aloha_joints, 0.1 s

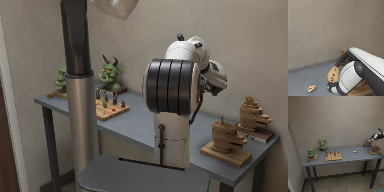R joints -4 -16 115 -33 38 75, 635 34 1109, 50 40 -77, 62 -79 -1, 46, tips 22 19 177, 22 110 178, 9 63 91, -14 59 81, -31 59 74. Torso joints 384. Base. Camera -558 -133 1513, 89 30 -35, 31 -95 -1
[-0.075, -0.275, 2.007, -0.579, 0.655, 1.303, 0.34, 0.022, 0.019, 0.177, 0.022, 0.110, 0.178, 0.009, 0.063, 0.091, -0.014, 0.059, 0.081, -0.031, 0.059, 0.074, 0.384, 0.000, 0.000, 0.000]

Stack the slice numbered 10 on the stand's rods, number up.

[-0.166, -0.265, 1.945, -0.904, 0.896, 1.603, 0.23, 0.022, 0.026, 0.176, 0.022, 0.103, 0.177, 0.009, 0.063, 0.091, -0.015, 0.060, 0.081, -0.030, 0.059, 0.074, 0.384, 0.000, 0.000, 0.000]
